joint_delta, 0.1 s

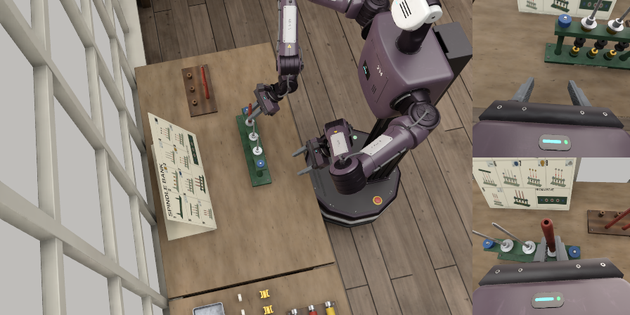R joints 100 33 -114 115 -51 -43 -27, 548 -65 185, 70 11 -70, 17 -99 1, 14. L joints 94 28 -135 131 -60 -69 9, 400 139 95, 71 -1 -70, 0 -100 0, 69. Torso joints 770. Base. Camera 745 768 1744, -6 -39 -92, -98 21 -2

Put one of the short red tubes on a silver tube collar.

R497499498498505498496496 L500500500500501501500500 B500500500
